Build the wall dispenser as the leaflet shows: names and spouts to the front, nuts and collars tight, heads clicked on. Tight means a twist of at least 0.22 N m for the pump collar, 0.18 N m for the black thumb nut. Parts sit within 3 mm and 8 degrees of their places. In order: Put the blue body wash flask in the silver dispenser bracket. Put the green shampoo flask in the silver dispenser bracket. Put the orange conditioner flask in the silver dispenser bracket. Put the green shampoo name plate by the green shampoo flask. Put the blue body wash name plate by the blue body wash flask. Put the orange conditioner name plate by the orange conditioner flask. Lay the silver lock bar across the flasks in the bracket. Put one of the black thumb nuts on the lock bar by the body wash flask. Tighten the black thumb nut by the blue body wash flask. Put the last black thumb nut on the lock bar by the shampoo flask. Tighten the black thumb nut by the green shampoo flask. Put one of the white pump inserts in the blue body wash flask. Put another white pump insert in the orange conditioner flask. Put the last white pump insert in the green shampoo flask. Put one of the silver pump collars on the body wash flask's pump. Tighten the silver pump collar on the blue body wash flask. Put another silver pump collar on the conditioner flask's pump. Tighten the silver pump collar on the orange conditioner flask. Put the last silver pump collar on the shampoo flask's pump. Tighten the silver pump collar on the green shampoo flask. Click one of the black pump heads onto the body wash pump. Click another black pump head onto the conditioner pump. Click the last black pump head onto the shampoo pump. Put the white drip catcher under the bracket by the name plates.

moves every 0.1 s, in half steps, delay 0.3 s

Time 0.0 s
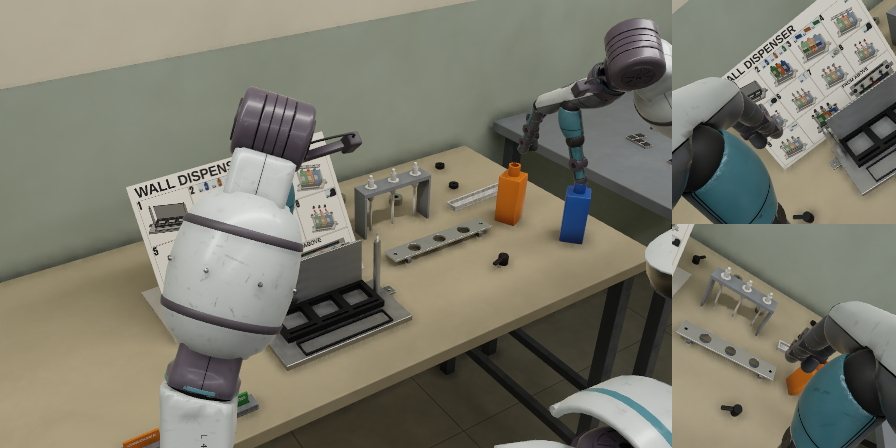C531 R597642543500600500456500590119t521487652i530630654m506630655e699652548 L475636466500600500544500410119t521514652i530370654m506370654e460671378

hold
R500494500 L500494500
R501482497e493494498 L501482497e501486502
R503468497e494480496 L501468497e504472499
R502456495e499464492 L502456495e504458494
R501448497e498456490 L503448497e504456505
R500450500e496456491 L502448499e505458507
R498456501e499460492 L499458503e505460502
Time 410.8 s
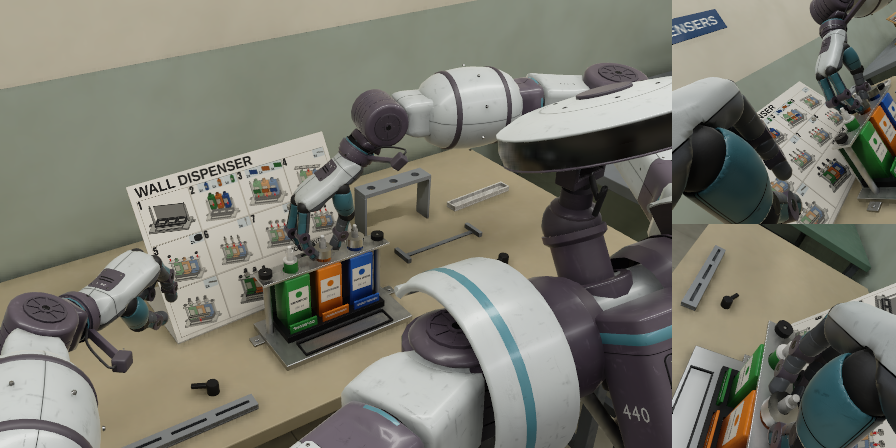C531 R493675526500600500402500479022t517536652i534580655m509578654e627622563 L435664465519581555474558423004t521459653i524424655m508446593e451633311

R500500500500546500500
R500500500503546501500t514534488m500483493e485474495
R502500499503544501500
R503498501500534500500
R501498502500522500500t516534488m499482492
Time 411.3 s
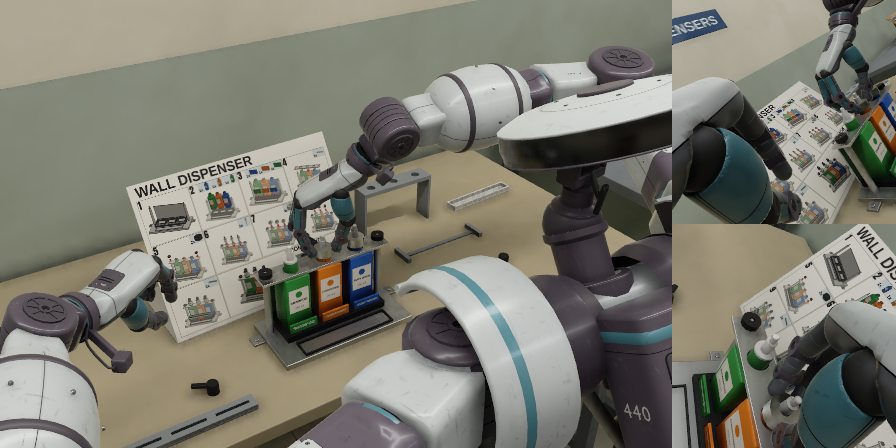C531 R494675526499600500403499524021t514536652i535577654m508579654e626615562 L435664465519581555474558423004t521459653i524424655m508446593e451633311

R501500502502518499500e486486497
R500500500502518499500t517533488
R500500500502518499500
R500500500500498500500t518533487i495483493 L500500500
hold
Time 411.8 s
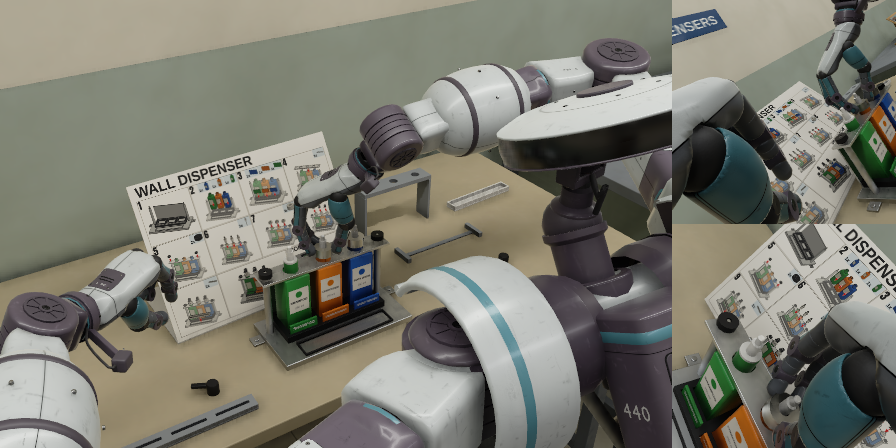C531 R494675526499600500409499542021t514537652i535578654m508579654e623612562 L435664465519581555474558423004t521459653i524424655m508446593e451632311

Rt519534487i495482493
hold
hold
Rt516529490i496483494m500485493
Rt507512497i498493498m500494498
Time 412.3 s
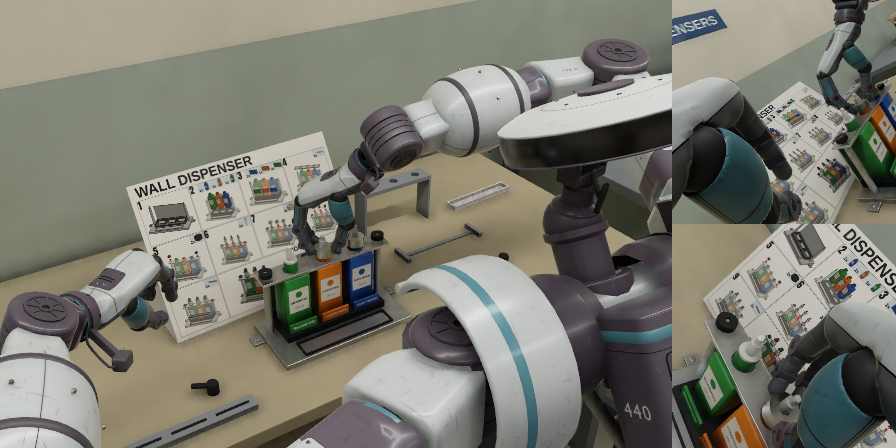C531 R494675526499600500408499539021t515537652i535579654m507579654e623613562 L435664465519581555474558423004t521459653i524424655m508446593e451632311

Rt500499500i500501500m500500501
Rm500501500
hold
Rt501500500i500500499m500502500
Rt501499500i500502500m500503500
Rt502494500i500506500m500506500
Rt505493500i499507500m501506500
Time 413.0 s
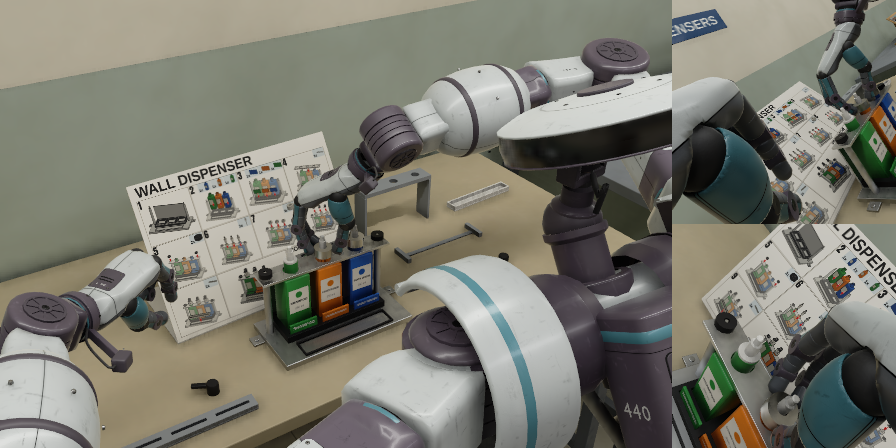C531 R494675526499600500408499540026t514534652i535581654m507580655e623612562 L435664465519581555474558423004t521459653i524424655m508446593e451632311

Rt505495501i499504500m501504500
Rt504499501i499500500
Rm501500500
hold
Rt501501500
hold
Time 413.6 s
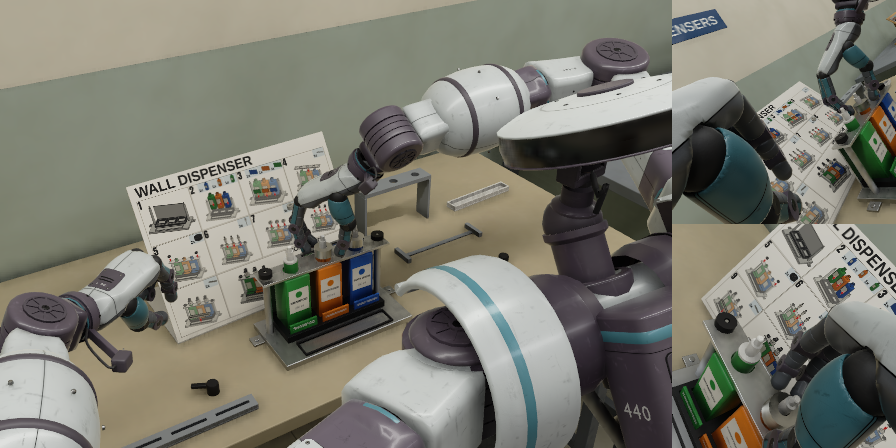C531 R494675526499600500408499540037t521529653i534586654m509586655e623612562 L435664465519581555474558423004t521459653i524424655m508446593e451632311

R500498500 L499500503t500501500
R500484500 L488500513499498496500t500504500i499496499e487508511
R500466500 L473502530496494491500t500508500i499493499e473516525
R501440502500498504500 L453504550494492485500t500510500i499490499e454510547
R507422506499492509500 L435506570493488481500t500511500i498489500
R537428524500486517500e587494497 L423506585491486478500i499492500
R577450546502480523500e642524495 L418508593490484474500
R603472562503478525500e673548488 L415506597489482472500
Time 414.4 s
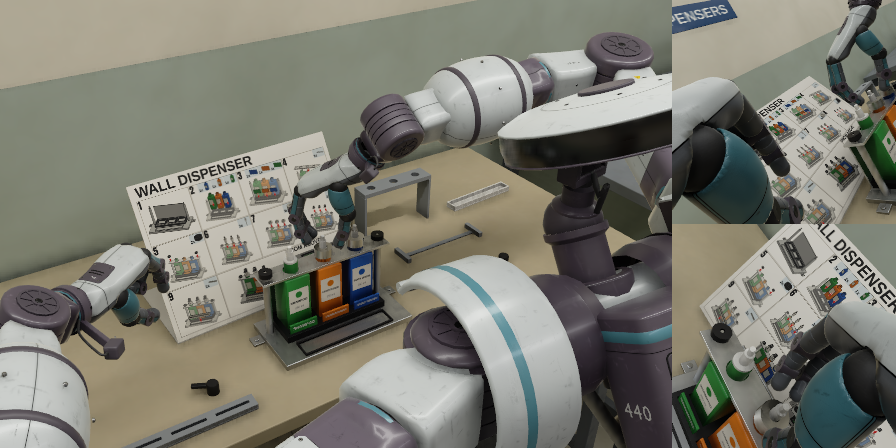C531 R494665526497600500408497539037t521529653i534586654m509586655e627608561 L427664473524581553482558420017t521468653i523416654m508446593e441634320

R610494565501478525500e674564474 L413506597488482475500
R610504563502480523500e669562459 L411508598486482475500
R610510563504480522500e660560448 L412510600486482475500
R607518562504480522500e647562438 L417514602486482473500e474508561
R607522562504482522500e631560433 L427516607486482473500e465516620
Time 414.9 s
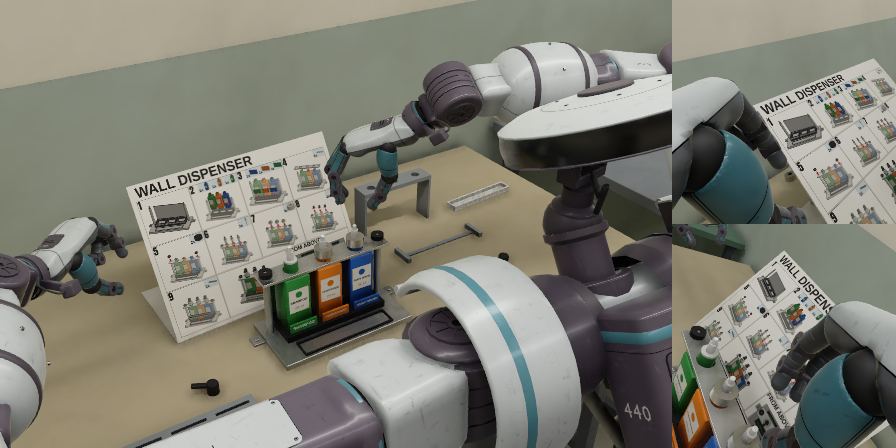C531 R515655539476597501405476521037t521529653i534586654m509586655e668619556 L405666498537579549507550414026t521474653i522410654m508446593e424635347

R599526557503484520500e610554435 L439522615484484474500e468520630
R583526550503484518500e587548441 L450532622482482475500e475516631
R559524537502488512500e556536457 L463534623482482475500e483508630
R542516525501492508500e536524471 L479538624482482475500e491506629
R522510513 L492544621483484479500e499504627
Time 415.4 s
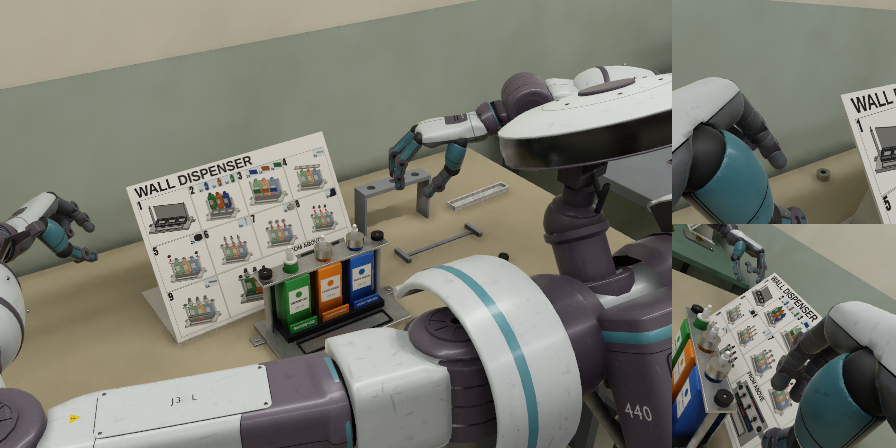C531 R543660555455589500411455503037t521529653i534586654m509586655e701633539 L385672529551574544533530411026t521474653i522410654m508446593e414639381

R508506505501498502500 L504546616484484480500
L519548606485486484500
L531554593489490487500
L540554577493492492500
L546554564494494496500e512510553
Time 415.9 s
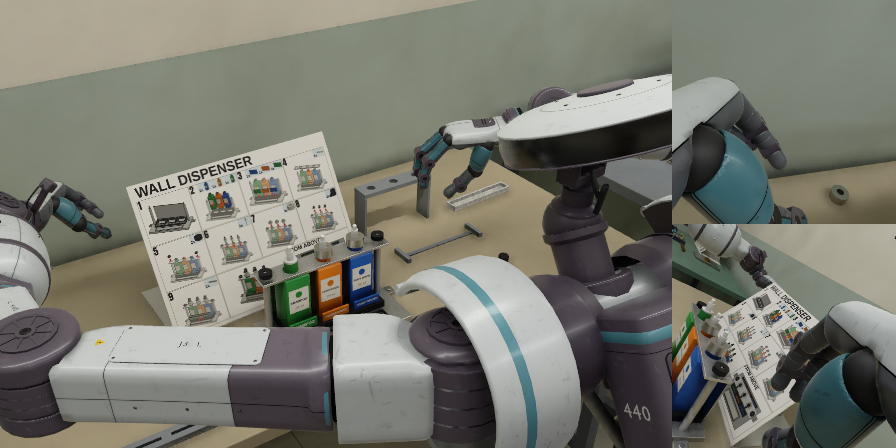C531 R549662559451587500413451499037t521529653i534586654m509586655e706637535 L383681558561568540548508413026t521474653i522410654m508446593e414642415

L550550552e510508537
L555548543500498500500e507512525
L557548536
L554546535
L546540530
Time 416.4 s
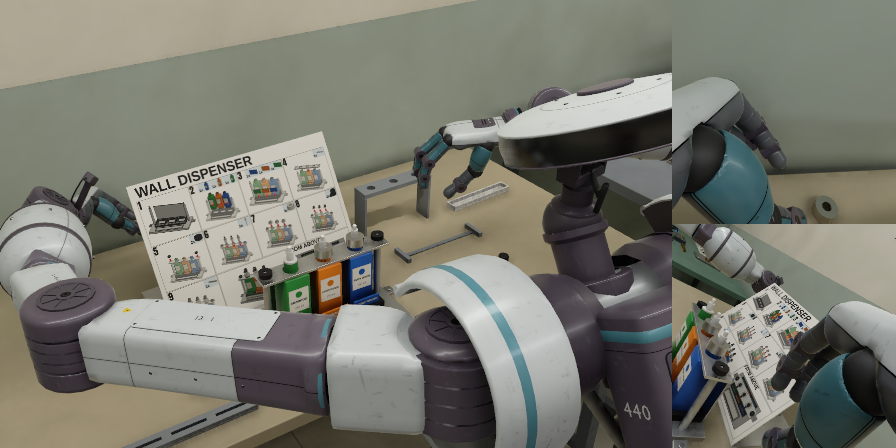C531 R549662559452587500413452499037t521529653i534586654m509586655e706636535 L395695576563567539552500414026t521474653i522410654m508446593e417646429

L536530523
L519516512
hold
hold
hold
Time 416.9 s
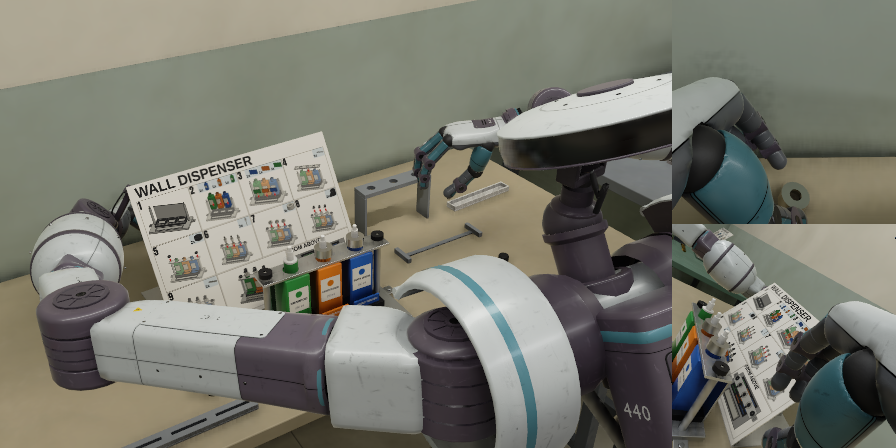C531 R549662559452587500413452499037t521529653i534586654m509586654e706636535 L407706584563567539552500415026t521474653i522410654m508446593e419650433

L500500500
R500500500 L501504502
L501510502
L499512503
L500512504
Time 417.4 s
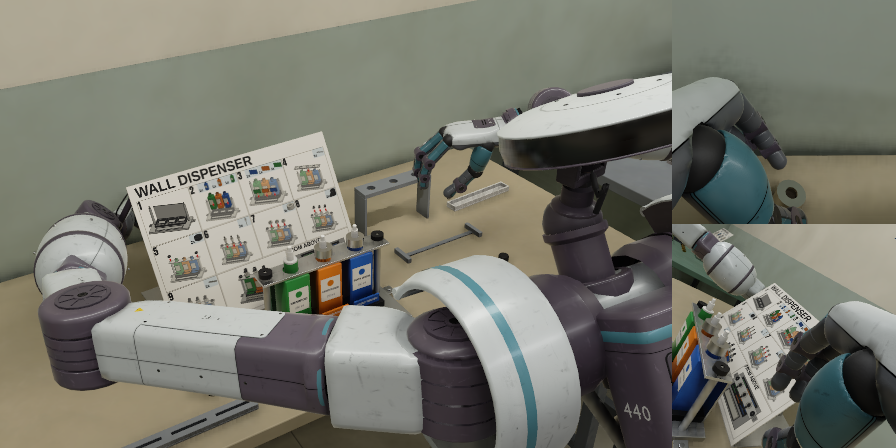C531 R549662559452587500413452499037t521529653i534586654m509586654e706636535 L407706584563567539552501415026t521474653i522410654m508446593e419650433

L500512504497500499500
L501512504
L501510504
L501510504
L502510506
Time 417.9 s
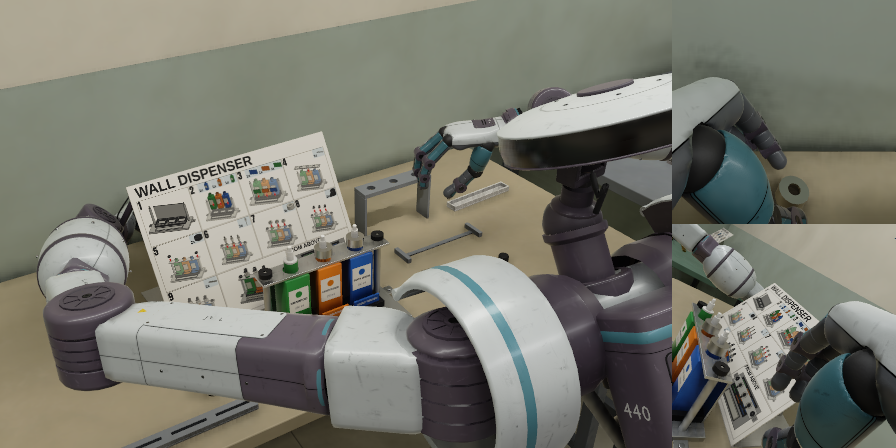C531 R549662559452587500413452499037t521529653i534586654m509586655e706636535 L407710585564567538552499415026t521474653i522410654m508446593e419652435

L505508507
L507506506
L508504505e501494504
L508506505
L506506504
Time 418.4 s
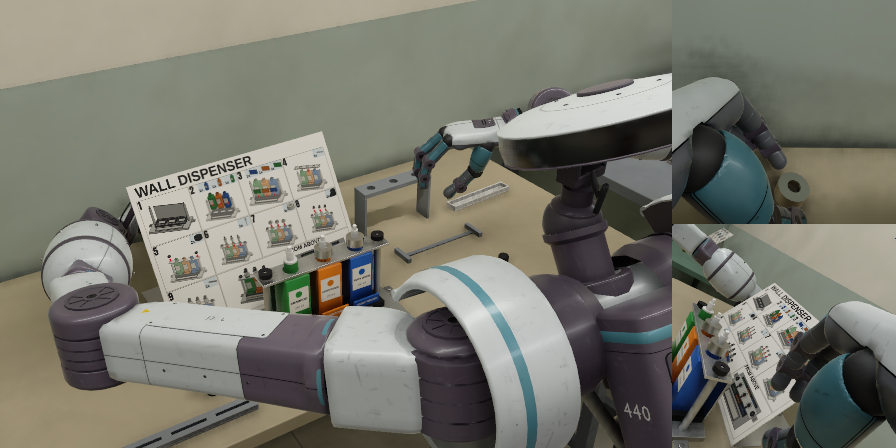C531 R549662559452587500413452499037t521529653i534586654m509586655e706636535 L408712587564567538552499415026t521474653i522410654m508446593e420653437

L503508501
L500504500
L500504500
L500506500
L500506500
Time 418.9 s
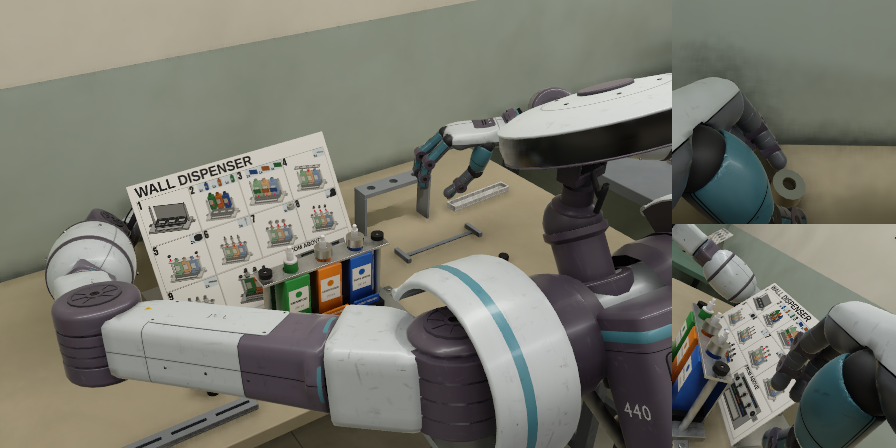C531 R549662559452587500413452499037t521529653i534586654m509586655e706636535 L409713587564567538552499415026t521474653i522410654m508446593e421653438

L500500500
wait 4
Lt499501500
Lt499497500i500502500
Lt499495500i500504500
hold
L498502501t499496500i500504500
Lt499497500i500504500
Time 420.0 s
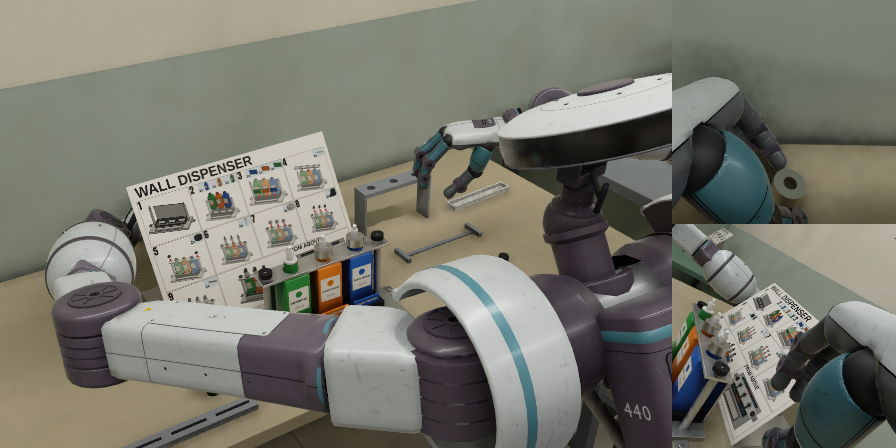C531 R549662559452587500413452499037t521529653i534586654m509586655e706636535 L409713587564567538552499415023t522472653i522411654m508446593e421653438

L500502500t499497500
Lt499496500i500504500
Lt499496500i500504500
Lt499496500
Lt499497499
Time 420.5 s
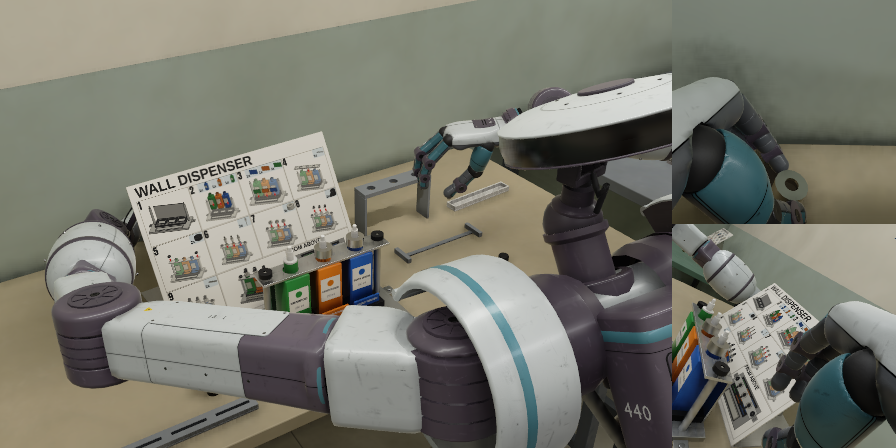C531 R549662559452587500413452499037t521529653i534586654m509586654e706636535 L409713587564567538552499415016t522468653i523416655m508446593e421653438

Lt500493498i501507498m501500497
Lt500489497i502511497m501500496
Lt500493498i501507498
Lt499494499i500504499m500500496
L500496500t499496499i500502499m500500496
L500486500m500500496
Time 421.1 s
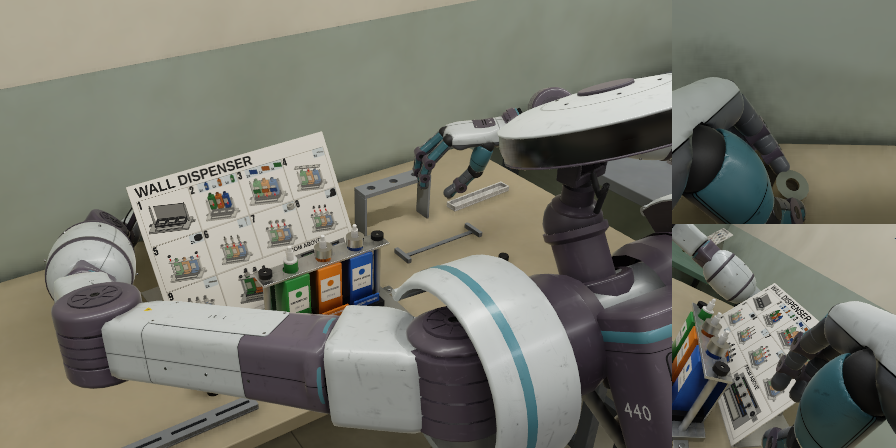C531 R549662559452587500413452499037t521529653i534586654m509586655e706636535 L409713587564567538552499415013t523466653i523419654m509446589e421653438

L500478500t500497499m500500496
L500476500t501496499i501505499m500500497
L500482500
hold
L500498500
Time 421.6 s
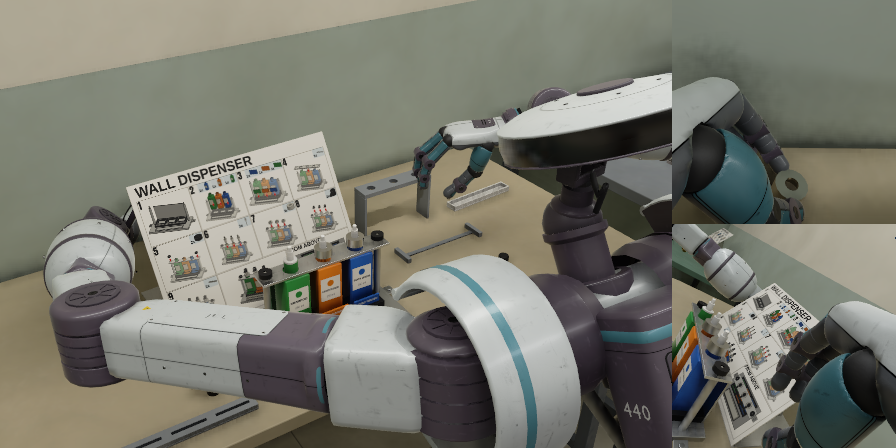C531 R549662559452587500413452499037t521529653i534586654m509586654e706636535 L409710587564567538552499415014t521466653i523417654m509446583e420651437

hold
hold
L486486490
L471470479
L450452465m500499499
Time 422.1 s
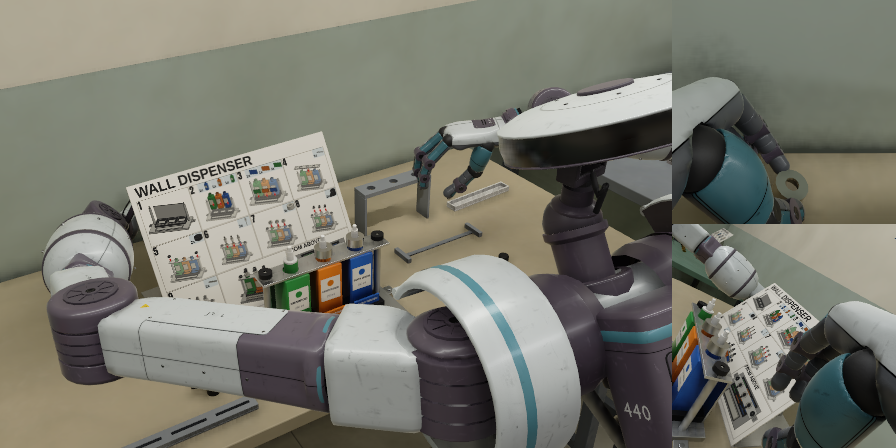C531 R549662559452587500413452499037t521529653i534586654m509586654e706636535 L409709587564567538552499415014t522466653i523417654m509446582e420651437

L441442456i500504500e488474468
L434436450e488470468
L433434446e489472466
L437434441500502500500i501505499e488474464
L444434431500504500500e487474456
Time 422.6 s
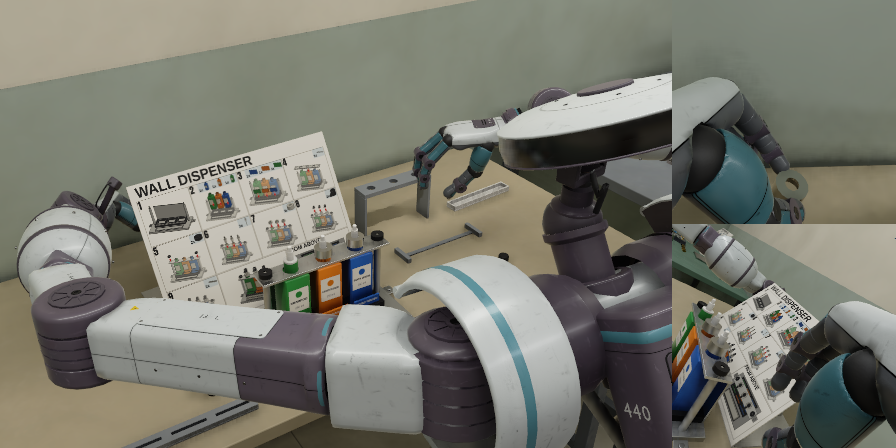C531 R549662559451587500413451499037t521529653i534586654m509586654e706636535 L396696578563567539552500415014t522466653i523417655m509445581e417645430

L454436423500506500500t501495500i501506499
L464442415498508501500t501495499
L476448409499508503500t501493499m500500499
L486452402499510503500t501492498i500507498m500500498
L498454400500512500500t501491498i501509498e493480419
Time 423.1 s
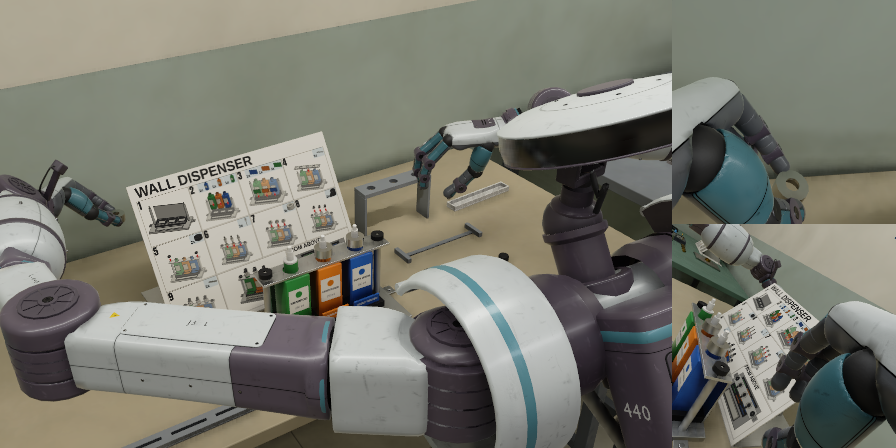C531 R549662559451587500413451499037t521529653i534586654m509586655e706637535 L382679559564567536549500413014t522466653i523418655m509445581e414639416

L507456401500512500500t501490498i501510498
L523460403498512501500t501489497i501511497m500500499
L537464405498514501500
L549468409497514499500t502488497i502512497
L559472413497514499500e510490415
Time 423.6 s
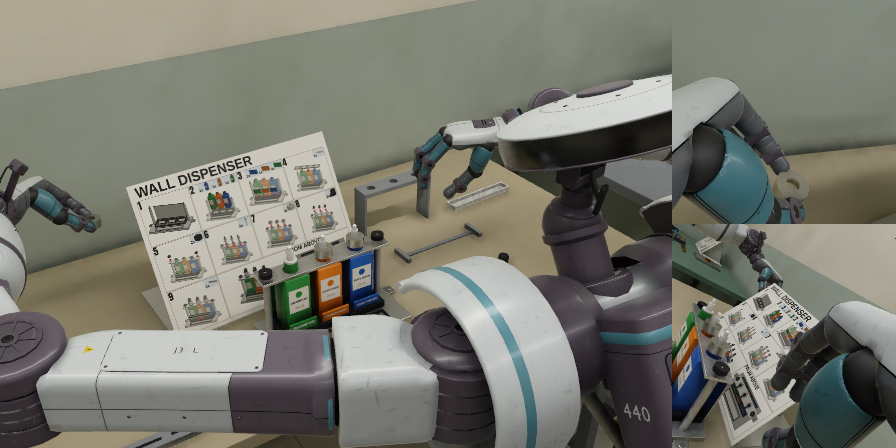C531 R549662559451587500413451499037t521529653i534586654m509586655e706637535 L383667532566569531542501409013t522465653i523418655m509445579e413635392

L570476420499514498500
L577480426500512500500
L583484430497512499500
L587484435499514498500
L593488445499514498500
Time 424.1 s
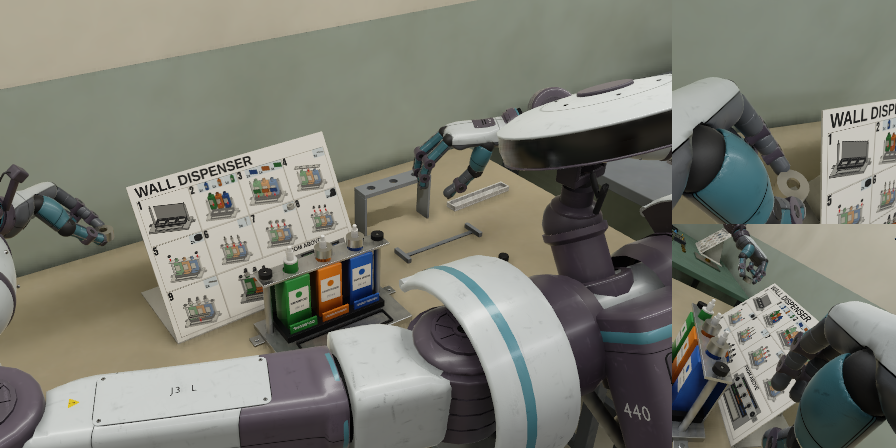C531 R549662559451587500413451499037t521529653i534586654m509586655e706637535 L400659509568570523532501405013t523465653i523419655m509445579e416634368

L599490456499514498500
L605494473499514498500
L609496488499514498500
L610502507499514496500
L607506523499514496500
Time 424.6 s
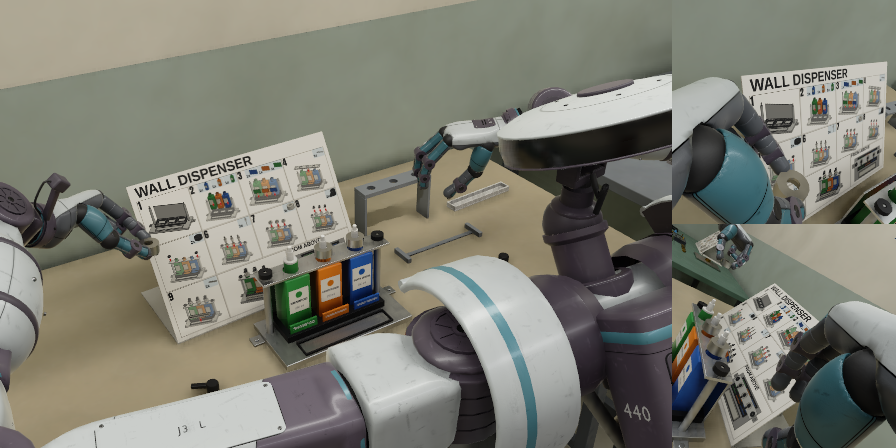C531 R549662559451587500413451499037t521529653i534586654m509586654e706637535 L425656495570570515521500402013t523465653i523419655m509445579e422635353

L602510538499512496500
L600512550501512497500
L598514555501512497500e480494559
L594514556501510497500e480492565
L589516554501508497500e482496565
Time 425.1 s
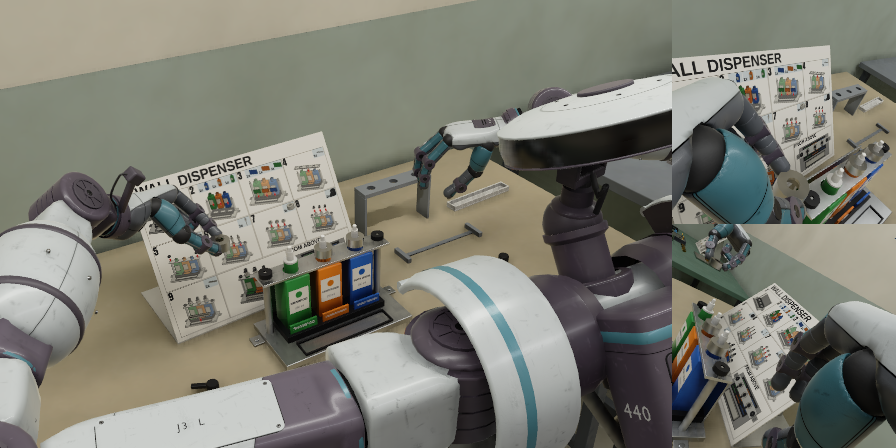C531 R549662559452587500413452499037t521529653i534586654m509586655e706637535 L454657502573568506509499400013t523465653i523419655m509445579e419635359

L580524547501508497500e485500561
L553528531
L525530516500502500500
L508520505
Lt501492498i501508498
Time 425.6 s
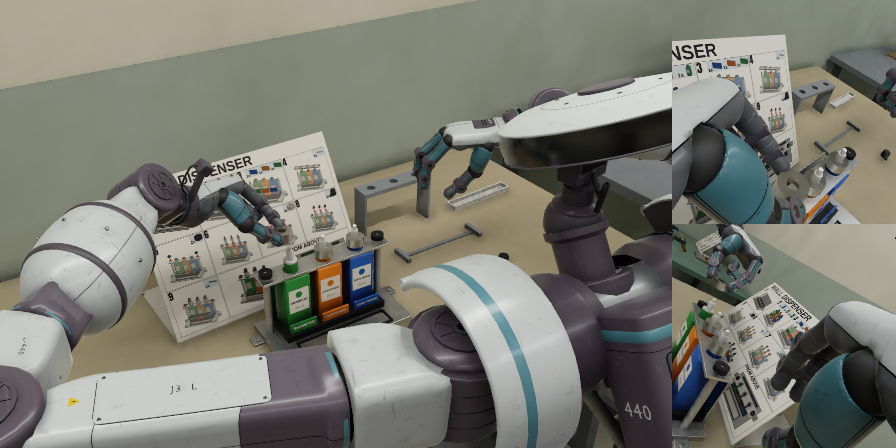C531 R549662559452587500413452499037t521529653i534586654m509586655e706636535 L475663514574567500501499400013t523465653i523419655m509445579e415634375

Lt500495499i500505499
Lm500500501
Lm500500502
L494508500500500496500
L492516501499500492500
L494520502500500494500
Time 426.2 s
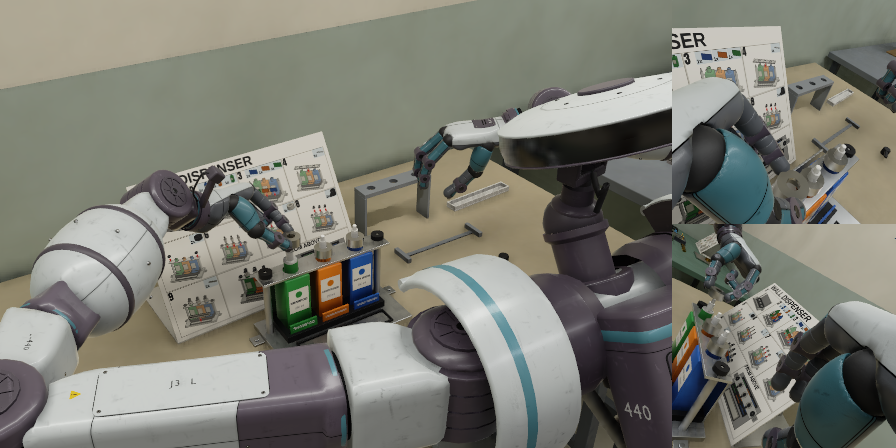C531 R549662559452587500413452499037t521529653i534586654m509586654e706636535 L477665515574567500501499400014t522466653i523418655m509445580e415635376

L498522501
L500522500
L500520500
L500512500
hold
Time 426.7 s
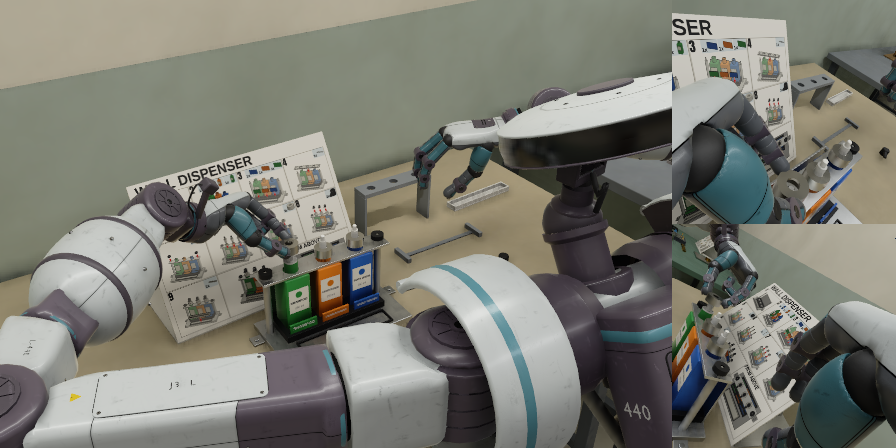C531 R549662559452587500413452499037t521529653i534586654m509586654e706636535 L475670515577564500501499400014t522466653i523418655m509445581e415636376

hold
L500500500
L500502500
L498504501497500499500
L498506501
L500508500
L503508501
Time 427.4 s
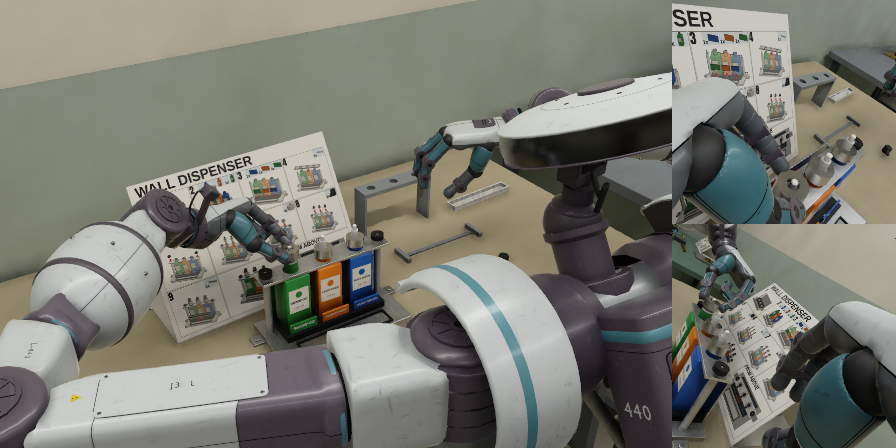C531 R549662559452587500413452499037t521529653i534586654m509586654e706636535 L475672515577564500501499400014t522466653i523418655m509445581e415637376

L503508501
L501508502
L500508500
L500508500
L500506500
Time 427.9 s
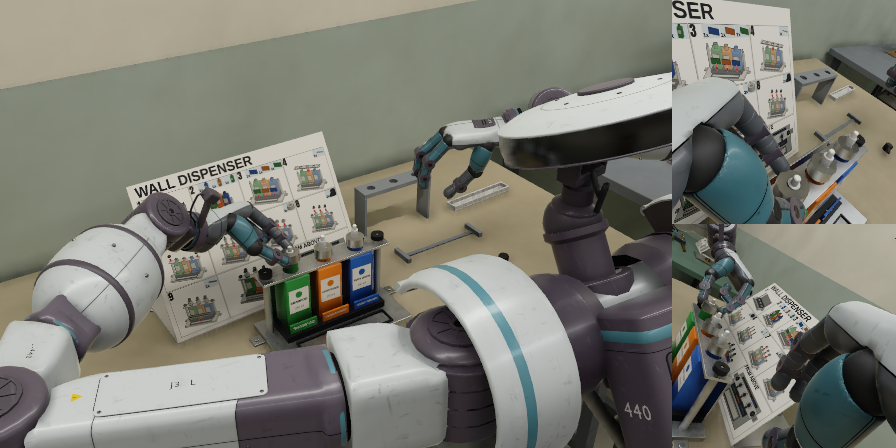C531 R549662559452587500413452499037t521529653i534586654m509586655e706636535 L476675515577564499501498400014t522466653i523418655m509445581e414637377

L500504500
hold
hold
L501502502500514500500
L502502506500528500500
L502502510500536500500t501494499i501507498e492500563
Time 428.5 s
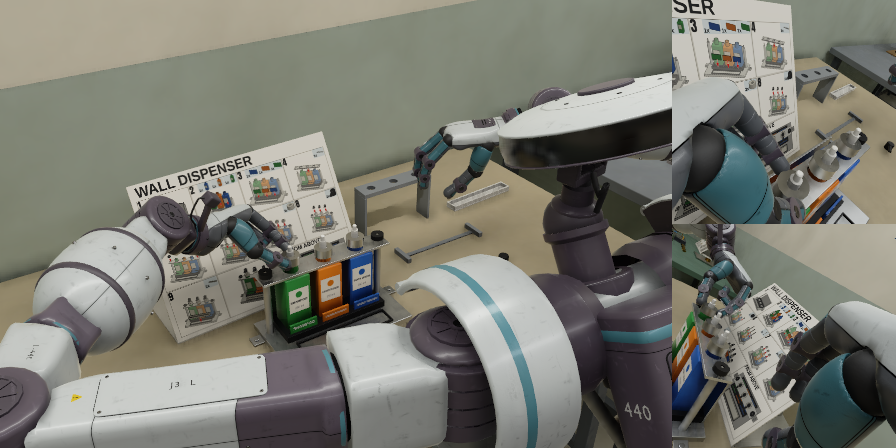C531 R549662559452587500413452499037t521529653i534586654m509586655e706636535 L476676515577564500501498400014t522466653i523418655m509445581e414637377

L502502510500534500500t501492499i501508498m500500499
L502500506500522500500t500491498i501509498
Lt500489498i501509498
Lt499488497i501510498m500500499
L502500499t500492498i501507498
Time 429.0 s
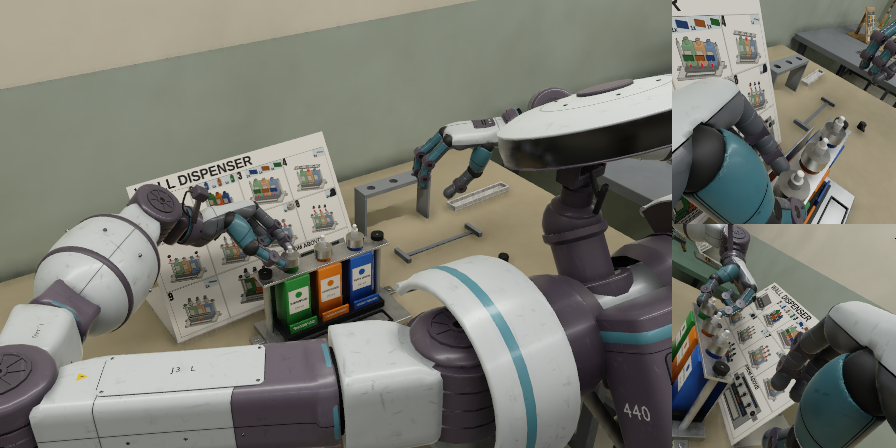C531 R549662559452588500413452499037t521529653i534586654m509586654e706637535 L476676516575564481477499403014t524466653i523419654m509445580e413638389

Ri500501500 Lt500495499i501505499
Rt500496501i499507502m499496497 Lm500500501
Rt500483502i496521503m498480483 Lm500500502
Rt500471502i492531501m498472464
Rt501468499i493529498m500477453
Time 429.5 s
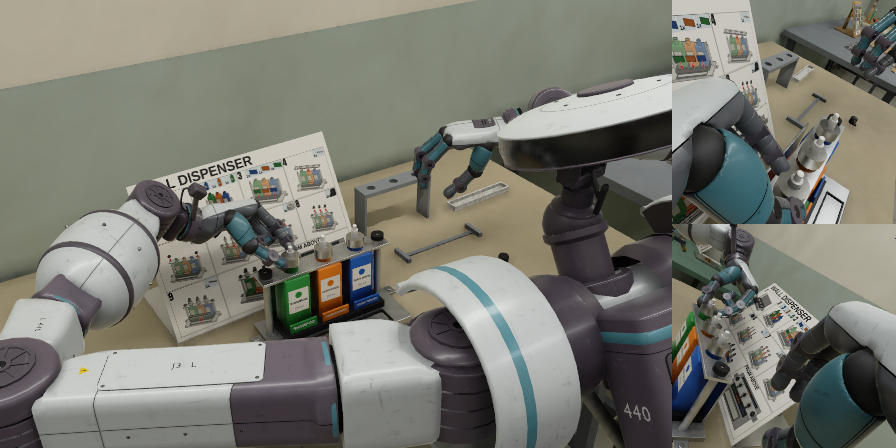C531 R549662559452587500413452499037t521529653i534587654m509586654e706637535 L476676516574564480475499403014t523466653i523419654m509445579e413638390

Rt501473496i493522495m501487461
Ri495512496
Rt500492498m501497492
Rm500501495
hold
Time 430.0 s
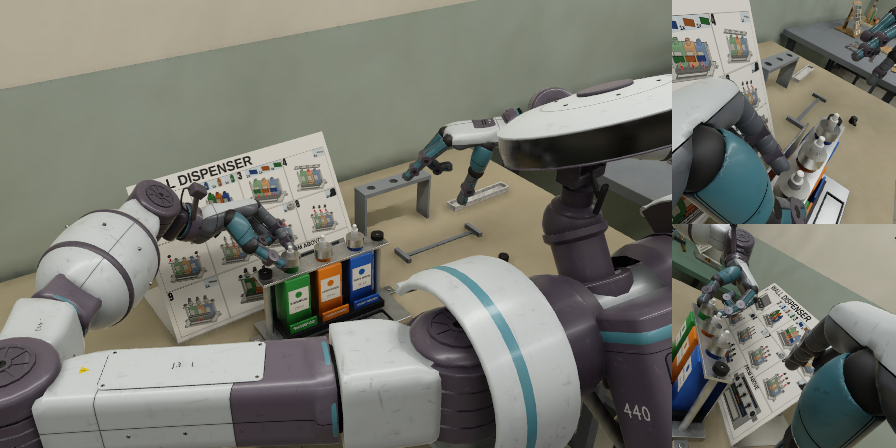C531 R549662559452587500413452499079t522491653i524626654m508554600e706637535 L476676516574564480475499403014t523466653i523419655m509445581e413638390

Rt500502501i499491502 Lt500496499i500504499
Rt500505501i500487502 Lt500499500i500501500
Rt500509502i500485502 Lt500501500i500499500
Rt500511501i500488500
Rt500512500i500489500 Lt500501500i500499500
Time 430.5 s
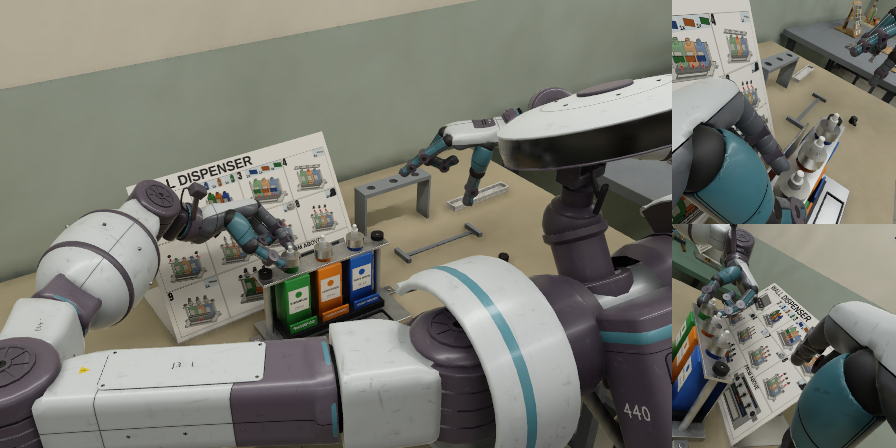C531 R549662559452587500413452499082t522487652i521625654m508555593e706637535 L476676516574564480475499403014t523466653i523418655m509445581e413638390

Ri500490500 Lt500501500i500499500
Rt500505499i500490500 Lt500504500i500496500
Rt500506500i500489500 Lt500507500i499493500m500501504
Rt500509500i500489500 Lt499506500m500501507
Rt499511500i500489500 Lm499501509
